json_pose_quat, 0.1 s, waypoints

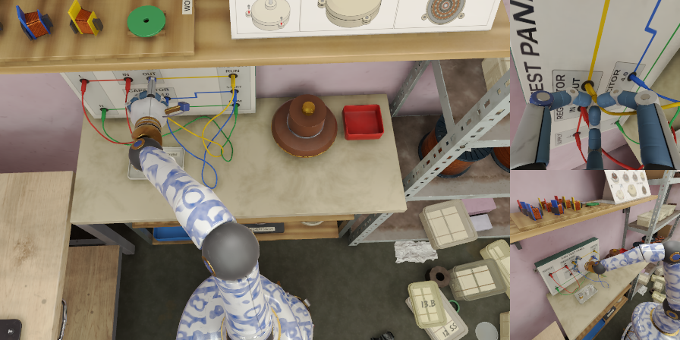R 669 180 206, 91 3 -41, -40 32 -86, 10, tips 0 -14 131, 11 6 130, -11 6 129. Base. Camera 55 -16 1129, 36 -4 -93, -13 -99 -1
{"arm": {"position": [0.669, 0.180, 0.206], "rotation": [0.448, -0.494, 0.679, -0.307], "gripper": 0.010, "thumb": [0.000, -0.014, 0.131], "index": [0.011, 0.006, 0.130], "middle": [-0.011, 0.006, 0.129]}, "base": [0.000, 0.000, 0.000]}

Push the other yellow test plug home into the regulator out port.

{"arm": {"position": [0.606, 0.185, 0.222], "rotation": [0.445, -0.495, 0.680, -0.307], "gripper": 0.043, "thumb": [0.000, -0.028, 0.133], "index": [0.026, 0.015, 0.133], "middle": [-0.025, 0.015, 0.132]}}
